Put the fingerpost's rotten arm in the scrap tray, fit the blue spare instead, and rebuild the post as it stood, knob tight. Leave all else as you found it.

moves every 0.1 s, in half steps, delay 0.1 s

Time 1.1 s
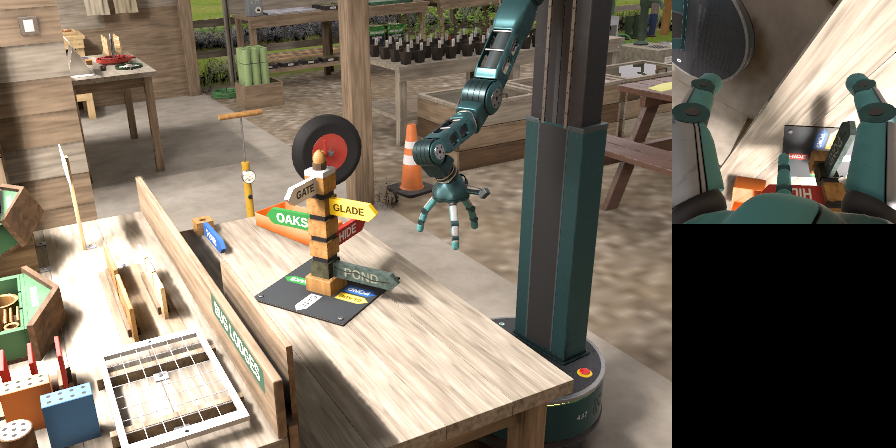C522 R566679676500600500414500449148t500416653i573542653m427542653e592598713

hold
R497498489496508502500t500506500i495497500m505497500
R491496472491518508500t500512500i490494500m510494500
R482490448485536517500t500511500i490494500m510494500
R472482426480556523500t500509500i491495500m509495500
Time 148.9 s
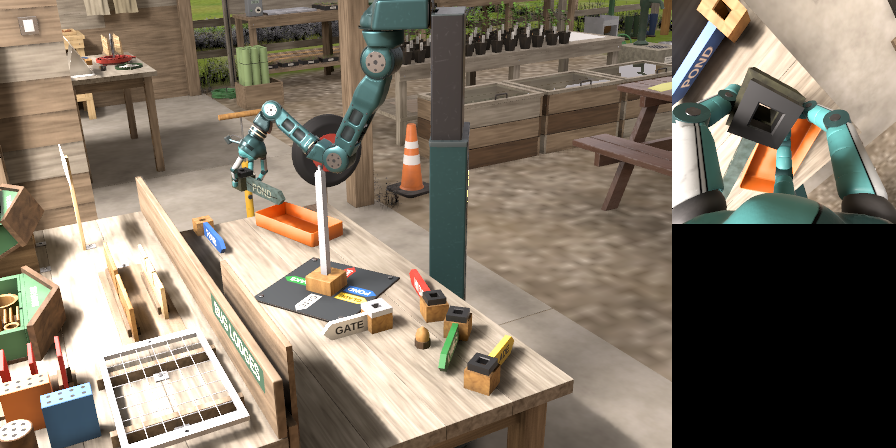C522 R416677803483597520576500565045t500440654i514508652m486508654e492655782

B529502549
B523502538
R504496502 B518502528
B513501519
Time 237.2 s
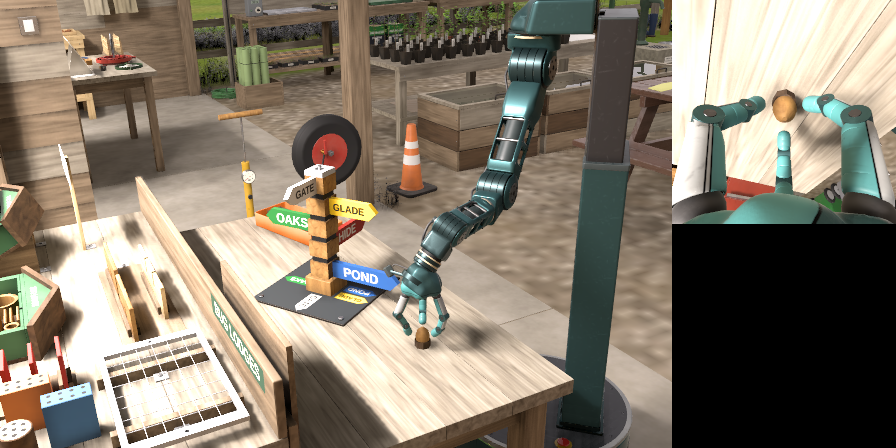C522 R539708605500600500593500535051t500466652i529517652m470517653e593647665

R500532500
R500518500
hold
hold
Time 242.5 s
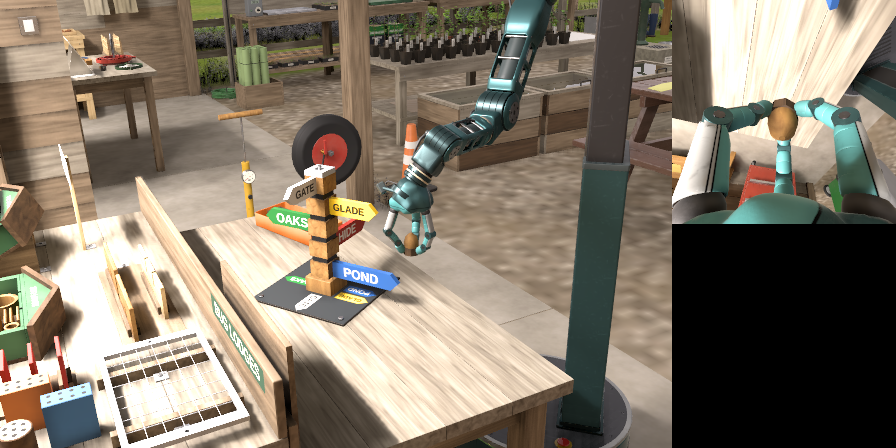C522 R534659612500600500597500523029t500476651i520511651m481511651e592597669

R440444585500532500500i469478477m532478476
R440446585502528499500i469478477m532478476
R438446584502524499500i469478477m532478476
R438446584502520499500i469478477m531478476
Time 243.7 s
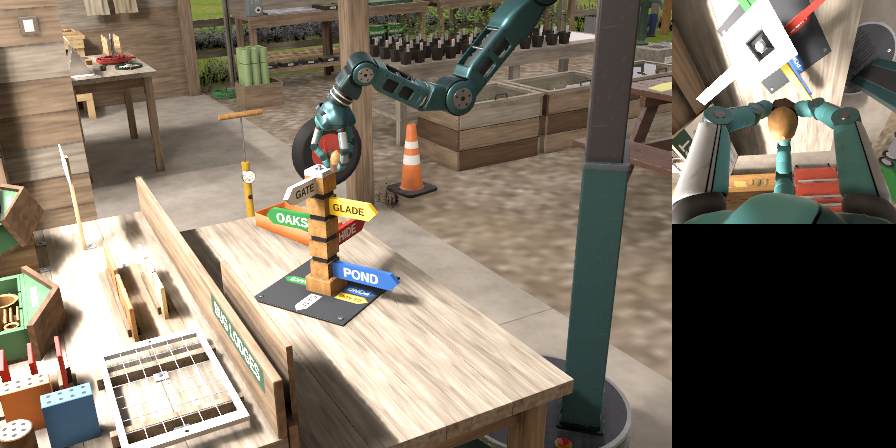C522 R492624669501600500599499484029t500476651i520511651m481511651e567589687

R457490557500482500500t500530482i469478477m531478476
R474506533500486500500i469478477m531478476
R489512515i470478477m531478476
R497506503501498502500t500530483i469478477m531478476
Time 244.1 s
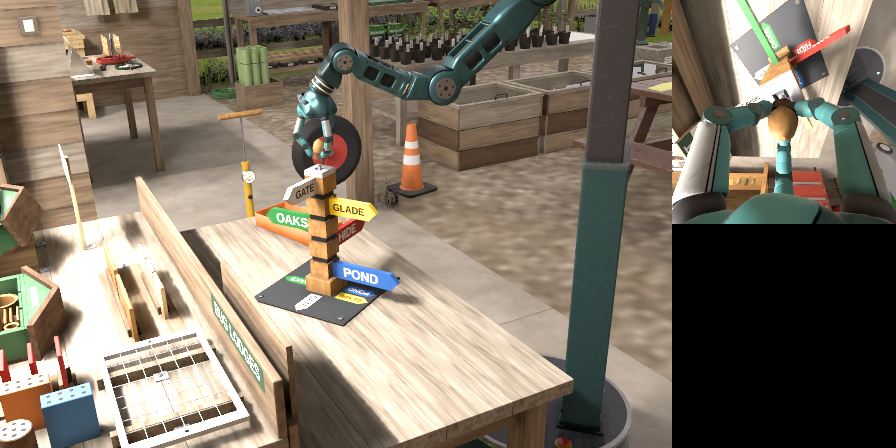C522 R482621682501600500600499497029t500476651i520511651m481511651e561585694

Ri470478477m531478476
Ri470478477m531478476
Ri470478477m531477476
Ri470478477m531477476
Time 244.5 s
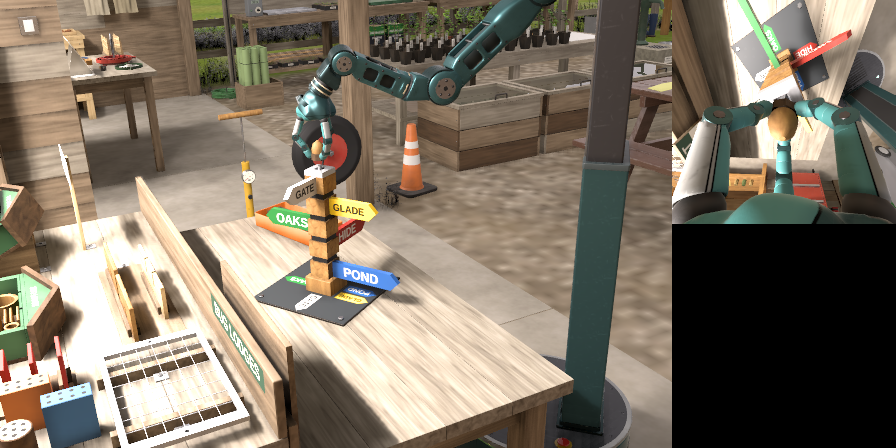C522 R482622682500600500600500498029t500476651i520511651m481511651e561585694

Ri470478477m531477476
R500506500i470478477m531477476
R500512500i470478477m531477476
R502514499i470478477m531477476
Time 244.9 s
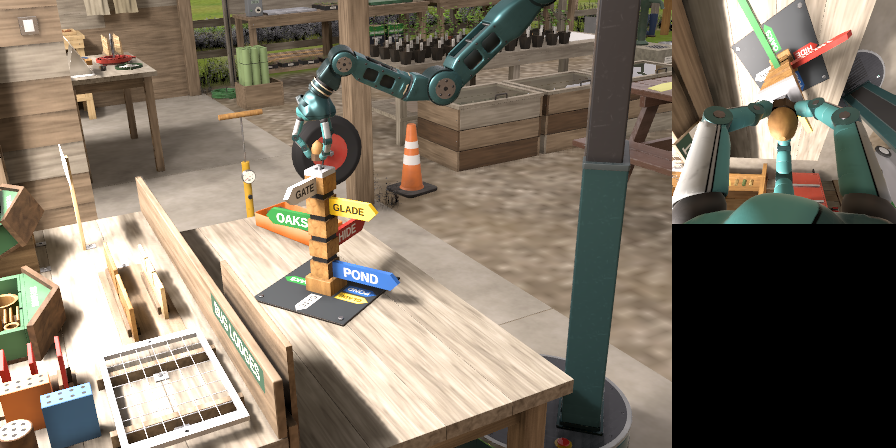C522 R482623682500600500600500498029t500476651i520511651m481511651e561585694

R500514500i470478477m531477476
R500514500i470478477m531477476
R501510502i470478477m531477476
Ri470478478m531477477
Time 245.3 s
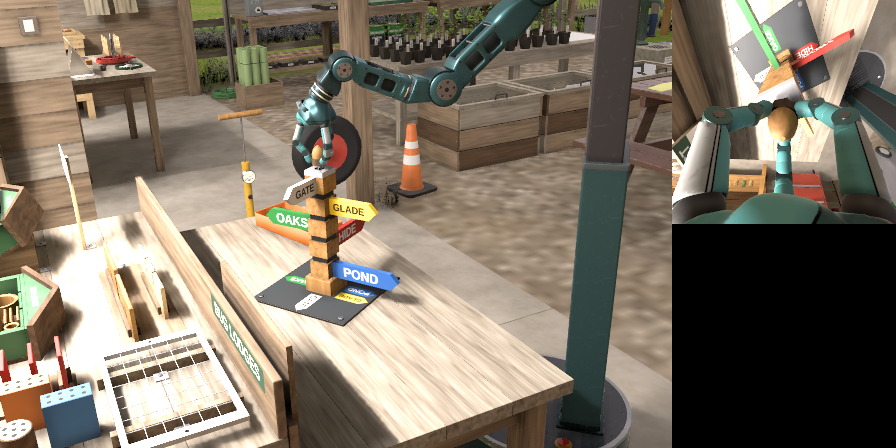C522 R482626682500600500600500497029t500476651i520511651m481511651e562586695

R500500500i470478478m531477477
Ri470478478m531477477
Ri470478477m531477476
R499500503500514500500i471478478m531477476
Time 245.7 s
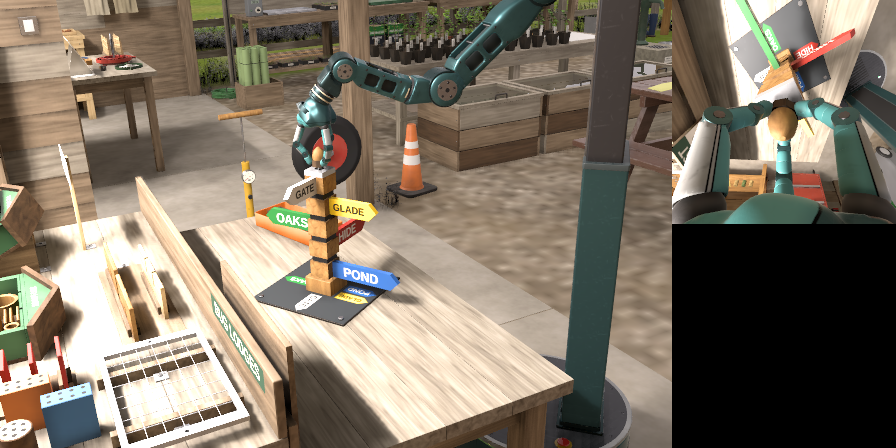C522 R482626682500600500600500497029t500476651i520511651m481511651e562586695

R498500501500546500500i471478478m531477476
R498500501502576499500i471478478m531477476
R500500500502590499500i471478478m531477476
R498500501500592500500i471478478m531477476
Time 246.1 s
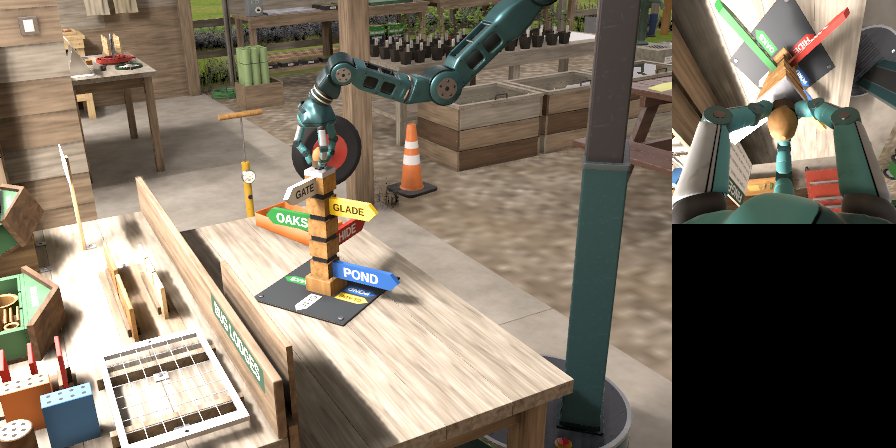C522 R482627682501600500594500467029t500476651i519511651m481511651e561584692

R498498501500594500500i471478478m531477476
R498498501500590500500i471478478m531477476
R497498503500580500500i471478478m531477476
R497498503500568500500i471478478m531477476
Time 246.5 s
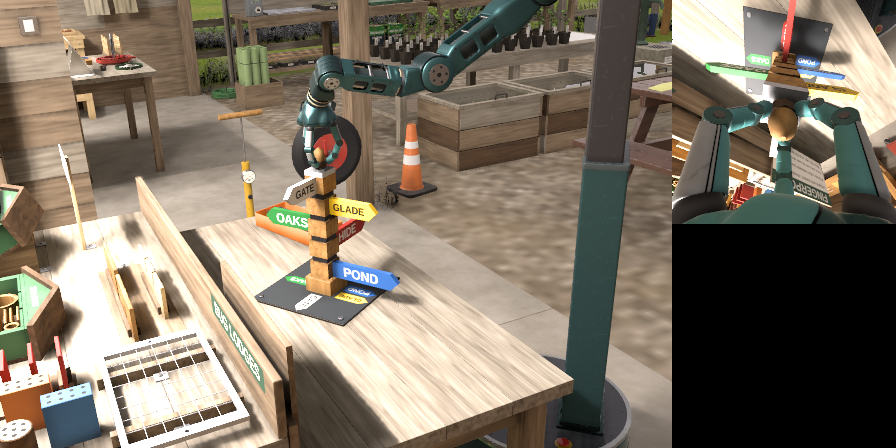C522 R482627682501600500552500414029t500476651i519511651m481511651e554573686

R499498503500540500500i471478478m531477475
R499498503500514500500i471478478m531477476
Ri471478478m531477476
Ri471478479m531477476
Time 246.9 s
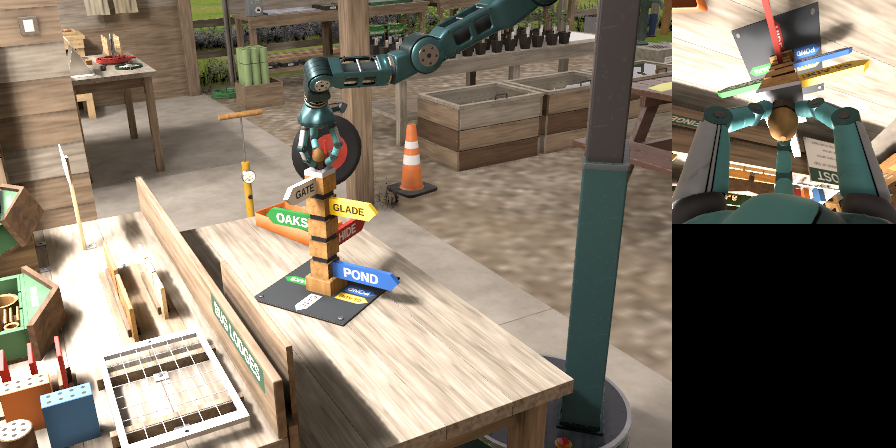C522 R482627682501600500521500402029t500476651i519511651m481511651e548562684

Rt500523488i477483485m525482483
Rt500508497i492494496m509493496
R499498503498498501500t500499500i501500500m500500501
R499500503498496501500t500499500m499500500
R499500503t500499500i501501500m499501500
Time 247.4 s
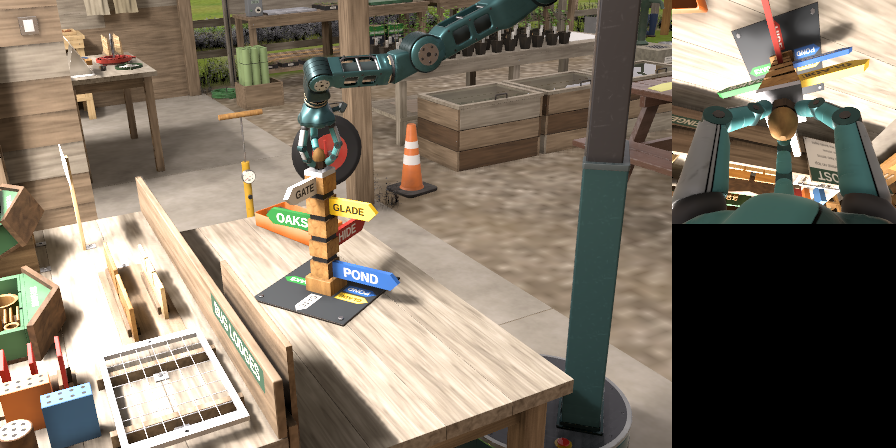C522 R482627682500600500522500402032t500475651i521512651m480512652e548562684

R499500503497496499500t500498500i501501500m499501499
R499500503496490500500t500497500i502501500m498501499
R499500503489466500500t500498500i501501499
R500498504482442498500
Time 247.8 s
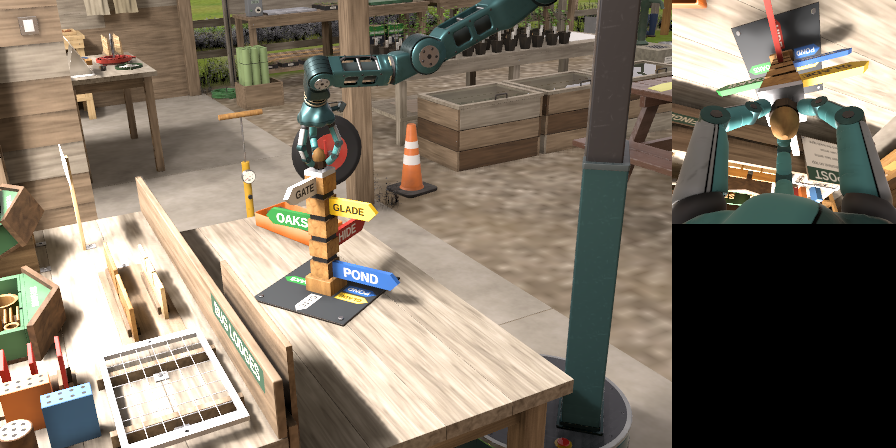C522 R481626682500600499526499403037t500473651i524514652m478513652e549564685

R498498507479424495500t500501500
R498498505477412491500t500499500i501500500m498501500
R497498503482408492500i502501501m497501501
R496498501489408494500
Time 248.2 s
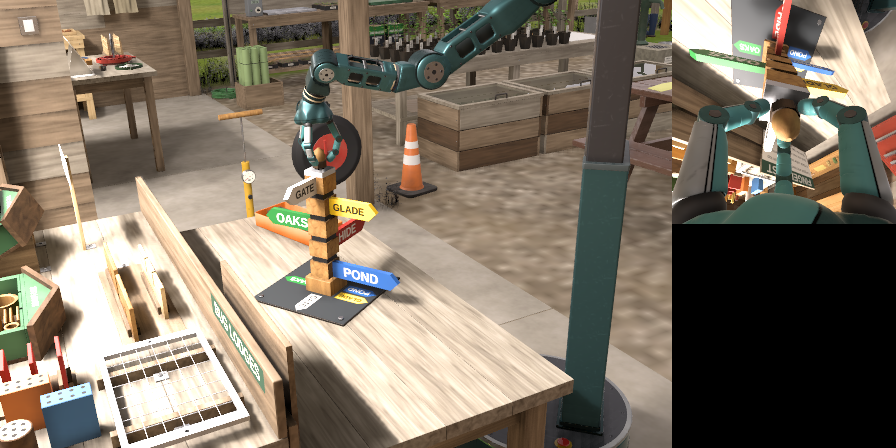C522 R481626683509599486571484431039t500472651i524514651m476514651e553574692

R495500498494412496500
R497498497497420499500t500498501i501501501
R499498498501448502500m499501500
R501500502501480502500i501501501
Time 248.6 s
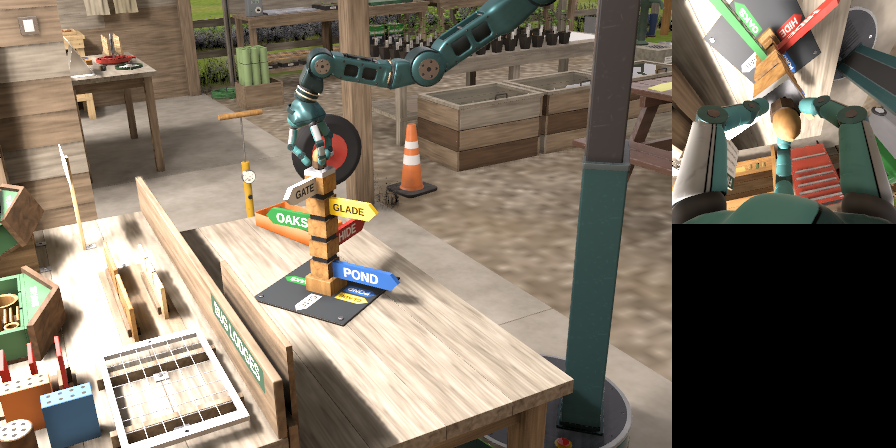C522 R481626682521597491597479489043t500471652i526515652m474515652e551573696

hold
hold
Rt500501500i499499500m501500500
Rt500505500i496497500m506497500
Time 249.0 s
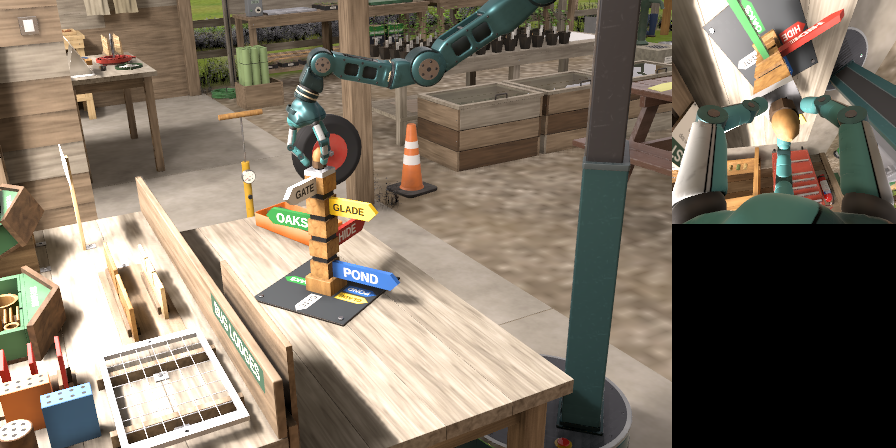C522 R481626683520598493598479498045t500469652i527515653m473516652e551573696

R502500499500502500500m508495500
R502500499500504500500t500505500i496497500m504498500
R500500500500504500500t500505500i495497500m499501500
R499500503500510500500t500502499i496498498m504498498
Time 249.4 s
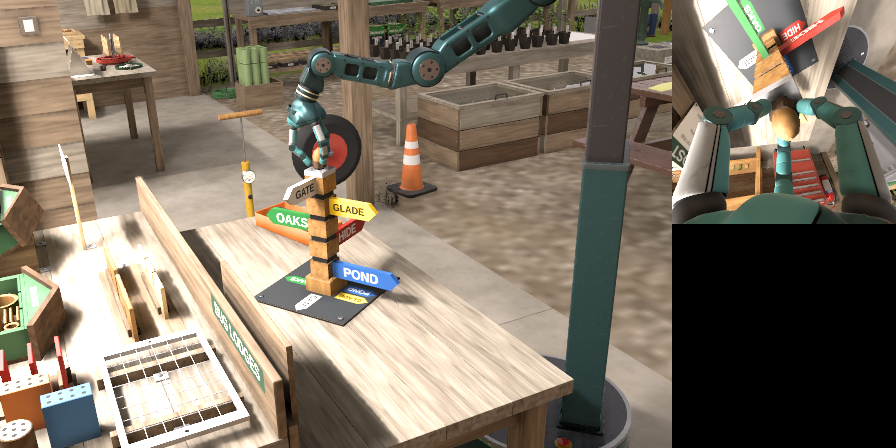C522 R481626682520598493598479496035t500475652i522513653m477513653e551573696

R500500504500538500500t500511495i485492492m517490492
R501500504500566500500t500518491i476486486m526485486
R503500503500584500500t500520490i475486485m527484484
R503500503502594499500
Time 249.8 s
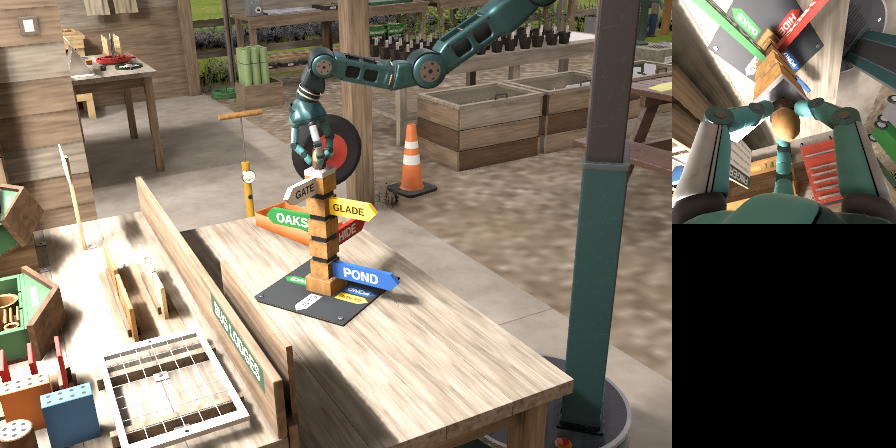C522 R481626683517598486591479463030t500477651i520511651m479512652e552574696

R503500501502598499500t500522488i472484482m530483481
R503500501500598500500t500525486i469482478m533481477
R503500501500596500500t500527484i466480474m536479474
R502500499501596497500i466480475
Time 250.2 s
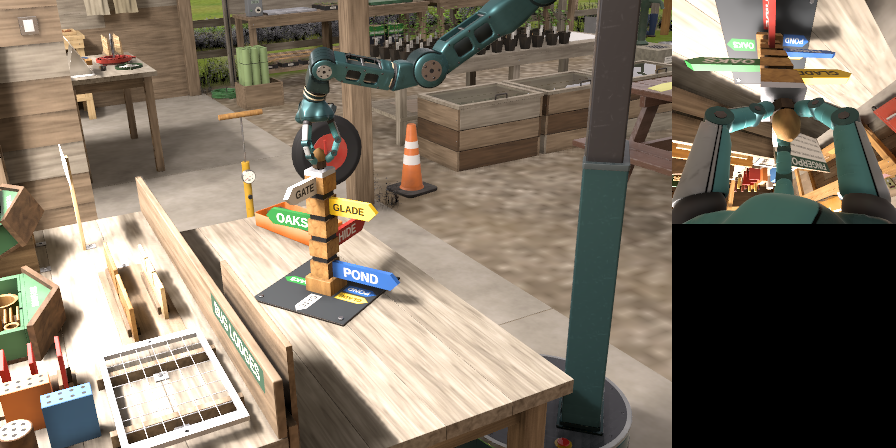C522 R482626683503597478543479412029t500478651i520511651m479512651e552574693

R502500499501598497500t500527485
R502500499500598500500m535480475
R501500497500590500500
R499498498499578498500
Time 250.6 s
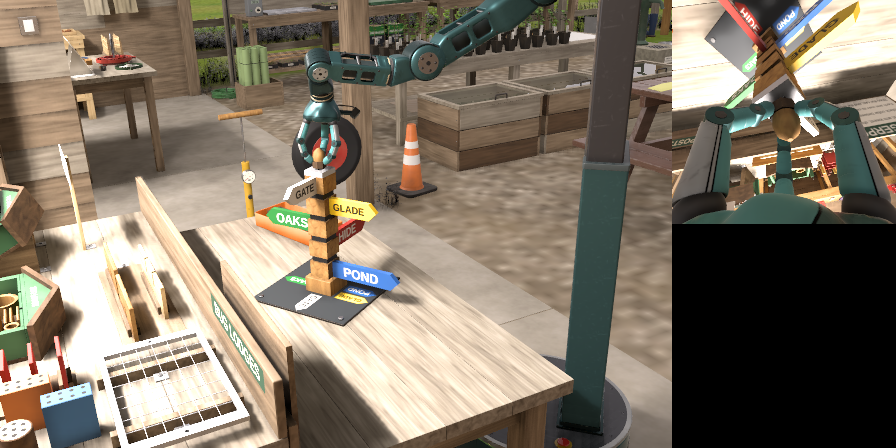C522 R482626683487597481474479406029t500478651i520511651m480512651e549568691

R498498501499548498500
hold
hold
hold
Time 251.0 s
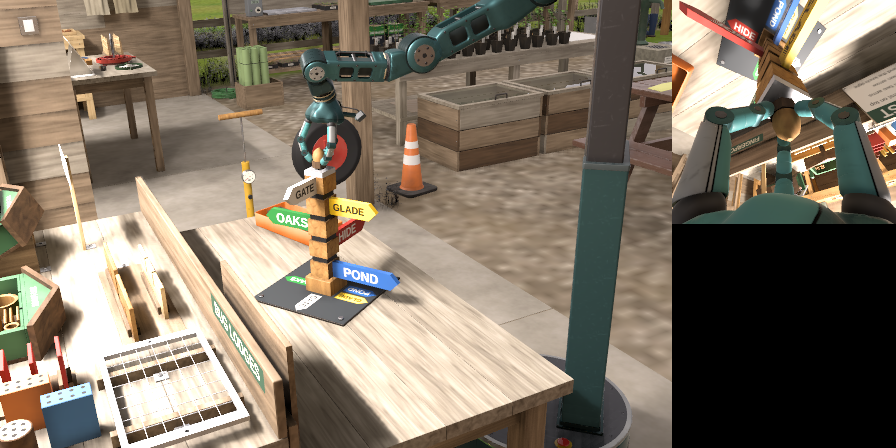C522 R482626683483598486448479417029t500478651i520511651m480512651e547564690

Rt500514494i481489490m519489490
R496500501500498500500t500499500i499500500m501500500
R496500501500496500500i501500500m499500500
R498500501498488501500t500498500m499501500
R496500501497460499500t500498500i500500499m498501500
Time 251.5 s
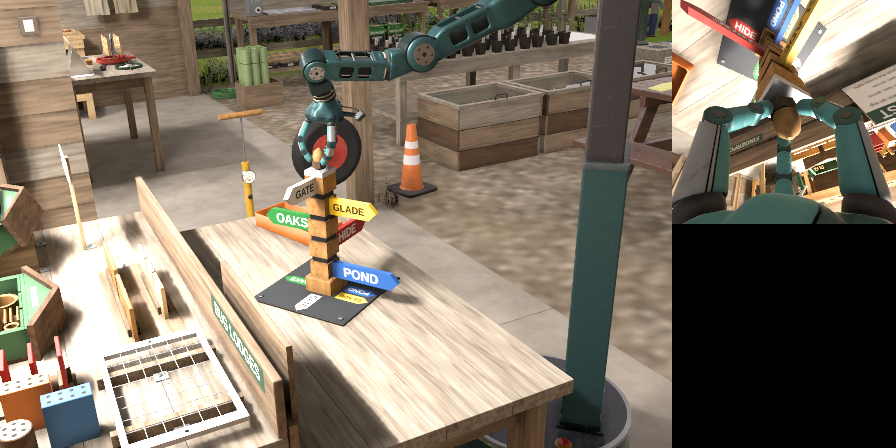C522 R482626683483598486450480416033t500476651i523513652m479512652e547563690

R496502501499432498500t500498500i501500499m498501500
R496502501500416500500t500497500i501501499m497502500
R499500503500406500500t500498500
R496498501500402500500t500499500
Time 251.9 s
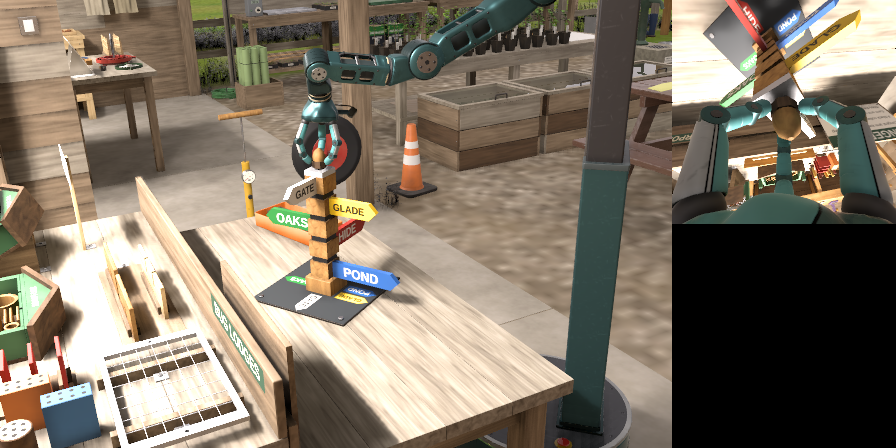C522 R481626683493598479498479402038t500473651i525514652m476514652e549568691

R496500500498402501500t500499500i501501500
R497502499498404501500t500498501i502501501m498501501
R497500499501404502500t500497501
R497500499501404502500
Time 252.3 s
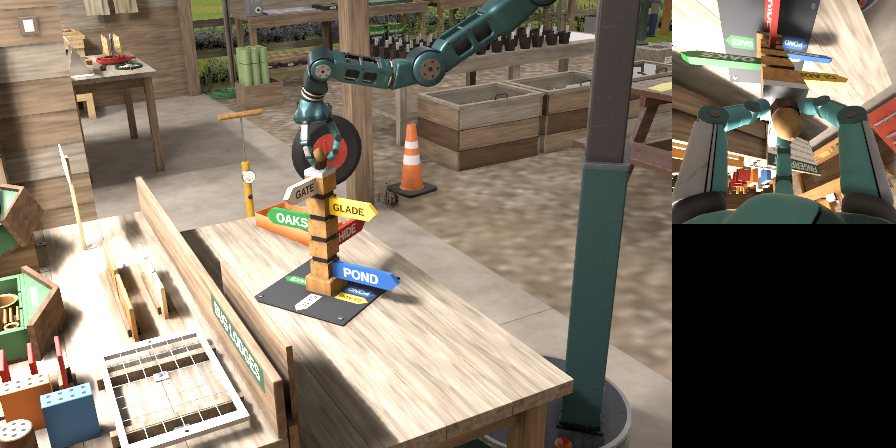C522 R481626683509597480564478426042t500472652i526515652m475515652e551573694

R499500498500404500500i501501500
R499500498500410500500t500499500
R497500499500422500500t500499500
R498500501498452501500m499501500
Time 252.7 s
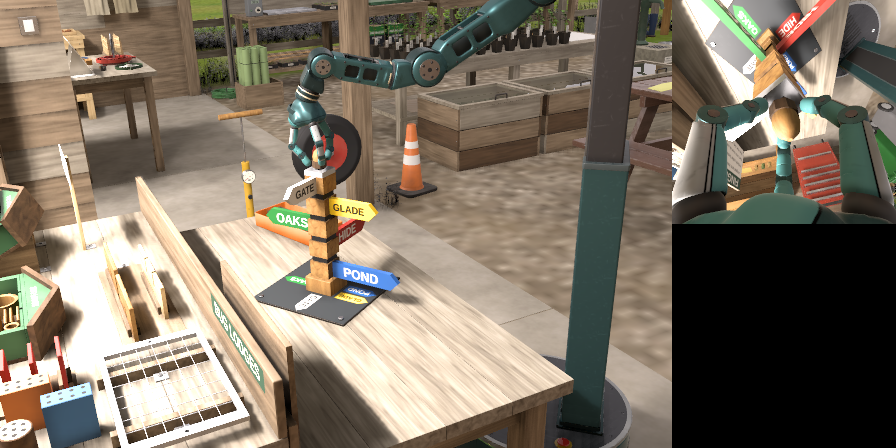C522 R481626683520598491596479484044t500470652i527515652m474515653e551573695

hold
hold
R502500499
hold
hold
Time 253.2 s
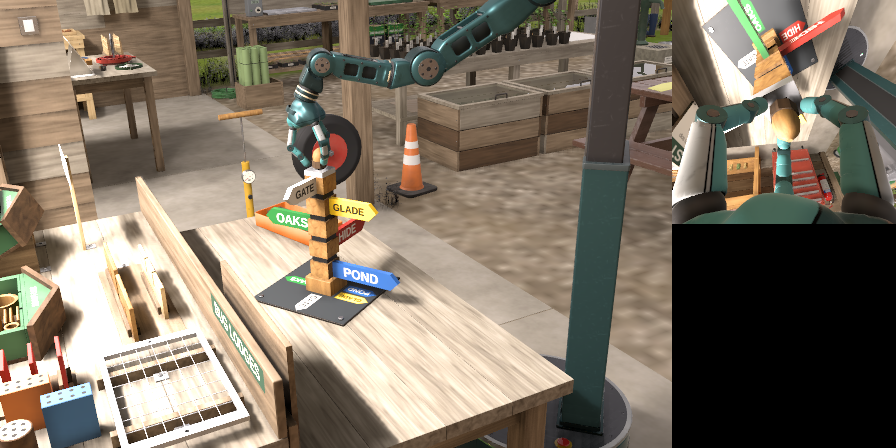C522 R481626683521598493598479498046t500469652i527516652m473516653e551573696

hold
R502500499
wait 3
Rt500504501i496498501m505497500
Rt500509501i492495501
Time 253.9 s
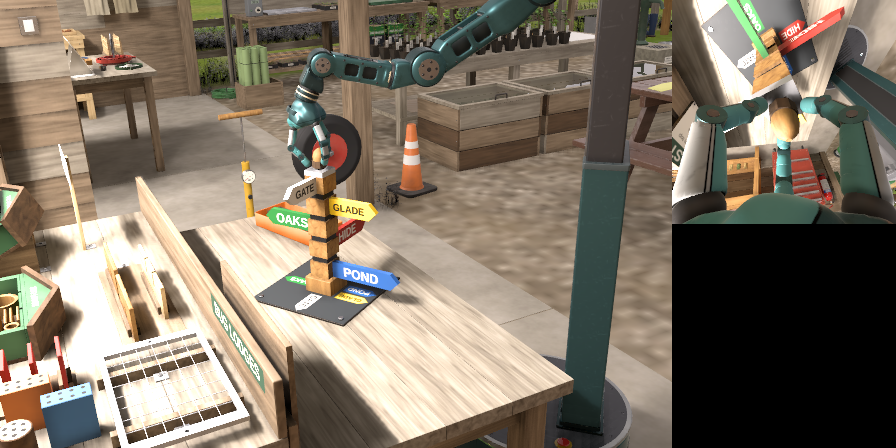C522 R481626683521598493598479498046t500469652i527516652m473516653e551573696

R500500500500502500500t500504500i496498500
Rt500505500i495497500m505497500
R500500500500504500500t500505498i494497498m506497498
R500500500500510500500t500512495i486492493m514492493
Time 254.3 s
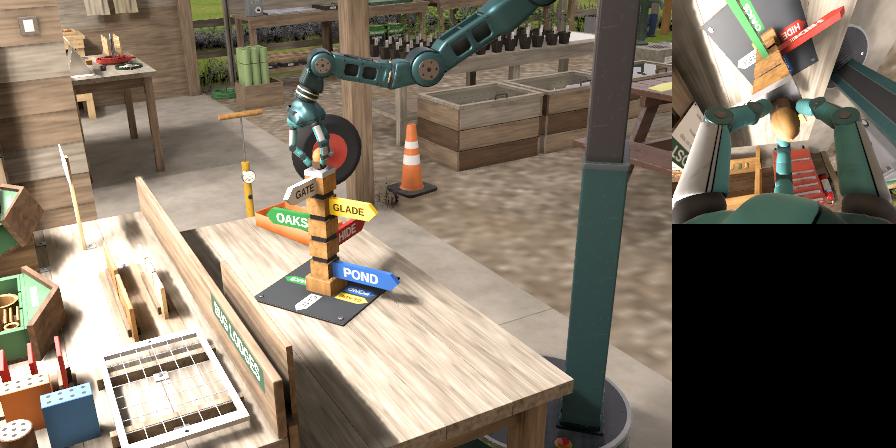C522 R481626683521598492598479497035t500475653i522513653m477513653e551573696

R501500502502538499500t500517492i479488488m521488488
R501500504502566499500t500515493i480489489m519489490
R503498503500584500500
R503498503500594500500t500515493i480489489m520489489
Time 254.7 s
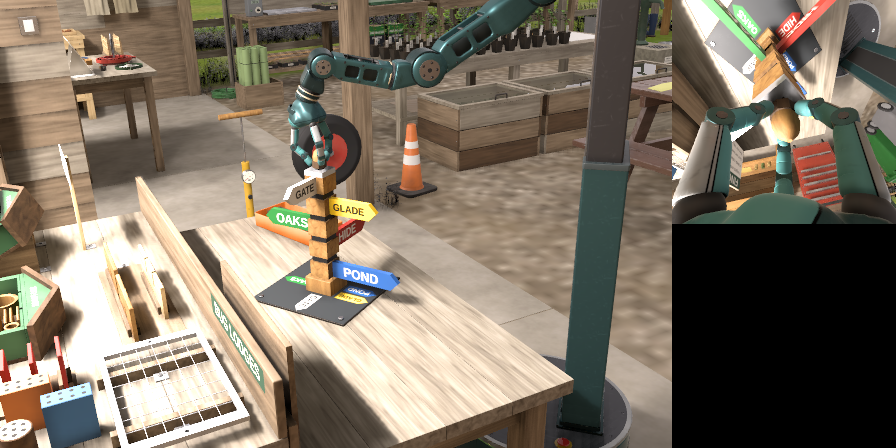C522 R481626683518597487593479470031t500477652i520512652m479512652e552574695

R503498501502598499500t500517492i478488488m522488488
R503498501502598499500t500518492i477487487m523487487
R503498501500598500500t500520490i474485484m526485484
R502498499500598500500t500522489i472484482m528484482
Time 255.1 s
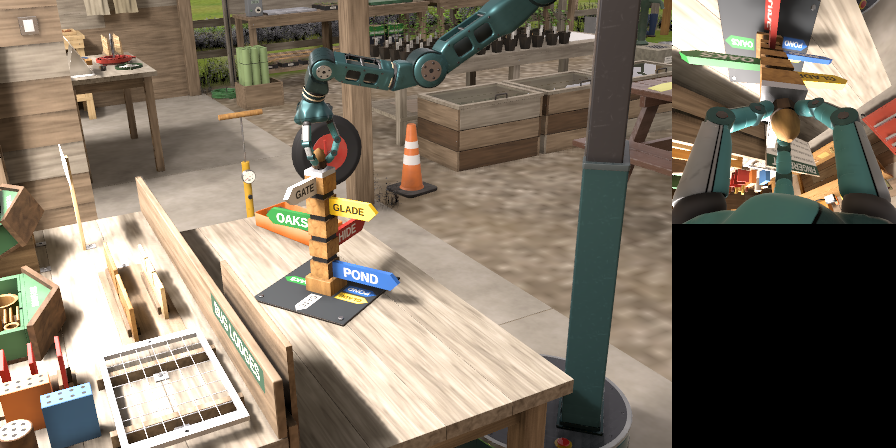C522 R482626683506597478551479416030t500478652i520512652m479512652e552573693

R502498499502598499500
R502498499502596499500
R502498499500590500500
R502498499500578500500
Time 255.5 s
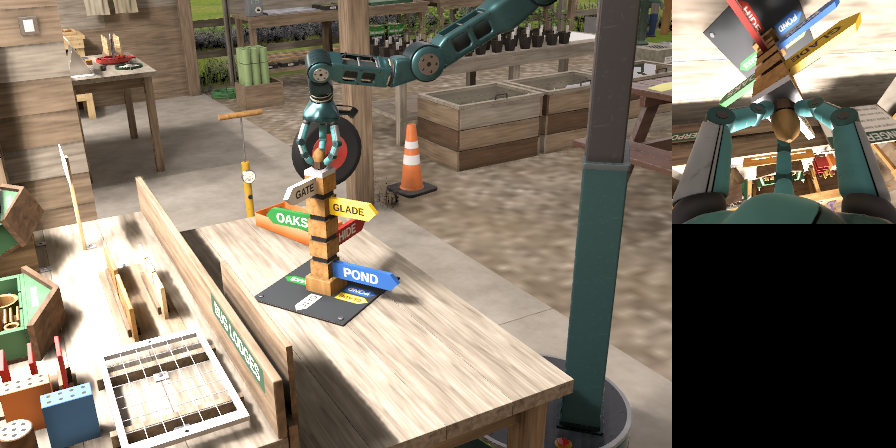C522 R482626683489598481482479404030t500478652i520512652m479512652e549568691

R500498500499548498500
hold
hold
hold
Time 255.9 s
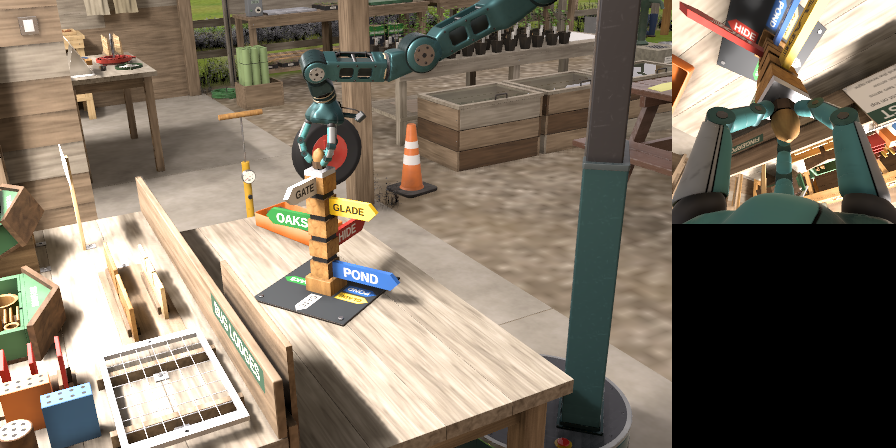C522 R482626682484598487448480417030t500478652i520511652m479512652e547563690

Rt500511495i485492493m515492493
R499498503498498501500t500499500i499500500m501500500
R499498503498494501500i501500500m499500500
R499498503498488501500t500499500i501501500m499501500
R497500503498462501500t500499500i501501500m499501500
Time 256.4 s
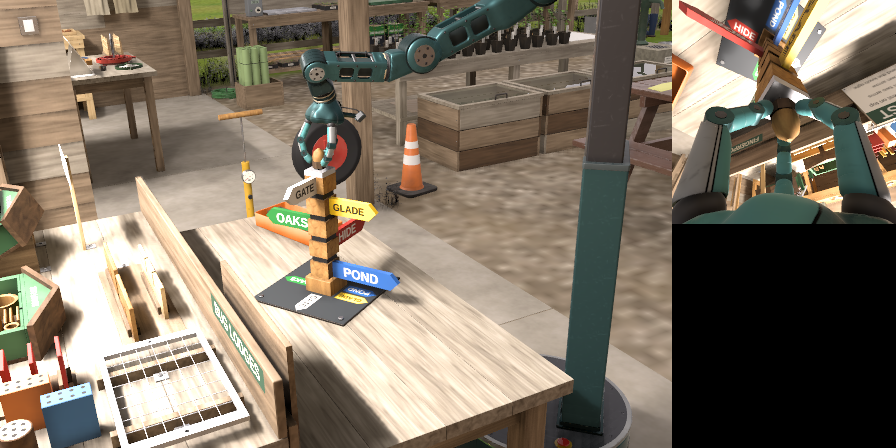C522 R482626683483598486449479416033t500476652i522513653m478513652e547564690

R496500501500432500500t500498500m498501500
R496500501500414500500t500494500i504502499m496502500
R496500500500406500500t500494500i505503499
R498502501500404500500
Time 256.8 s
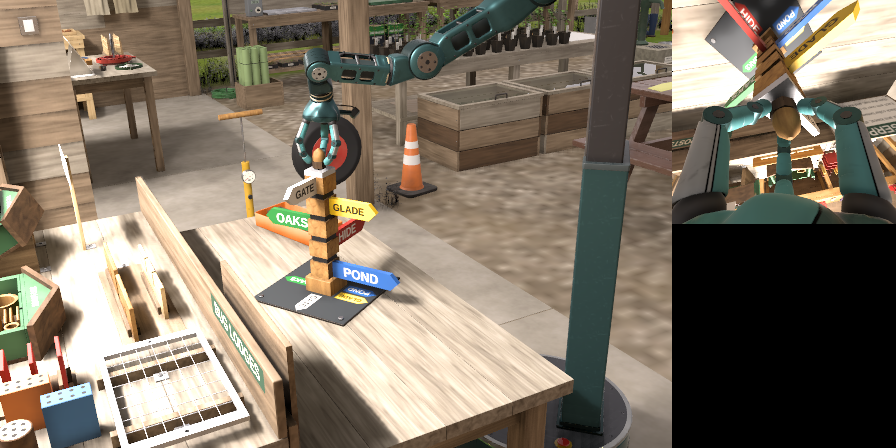C522 R482626683491598480490479403038t500473652i524514653m476514652e549569691

R497500499500402500500i502501500
R497500499500402500500
R497500499500404500500
R498502501500404500500
